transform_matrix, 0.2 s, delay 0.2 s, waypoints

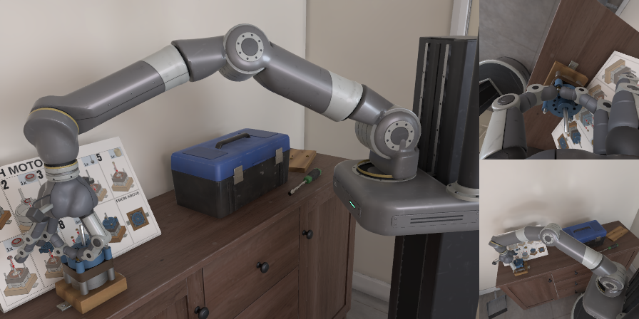R 758 155 116, 0 0 -100, 94 -35 0, 3, tips 0 -15 158, 30 114 166, 0 11 160, -30 118 163. Base. Camera 473 915 555, -7 -95 -31, -100 8 -3
matrix: 0.350 0.937 -0.003 0.758 0.937 -0.350 0.004 0.155 0.003 -0.004 -1.000 0.116; gripper: 0.003; thumb: 0.000 -0.015 0.158; index: 0.030 0.114 0.166; middle: 0.000 0.011 0.160; ring: -0.030 0.118 0.163
base: 0.000 0.000 0.000

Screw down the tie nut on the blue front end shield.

matrix: 0.643 0.766 -0.001 0.757 0.766 -0.643 0.004 0.156 0.003 -0.003 -1.000 0.116; gripper: 0.006; thumb: 0.000 -0.017 0.158; index: 0.030 0.120 0.162; middle: 0.000 0.013 0.160; ring: -0.030 0.122 0.159
base: 0.000 0.000 0.001
